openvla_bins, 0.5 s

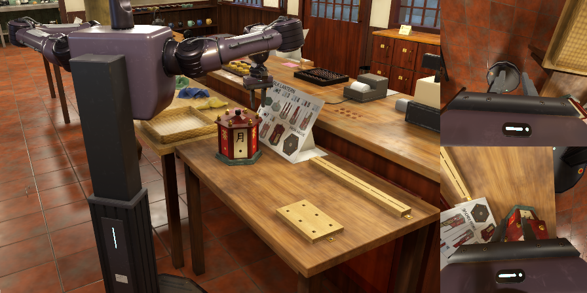R 153 -169 1663, 4 91 42, -96 15 -24, 32. L -517 -233 1842, 4 91 41, 83 -26 49, 36. Base. Camera 826, -4 -91 -41

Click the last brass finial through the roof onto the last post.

127 128 117 127 137 132 75 128 128 128 128 128 128 83 128 128 128
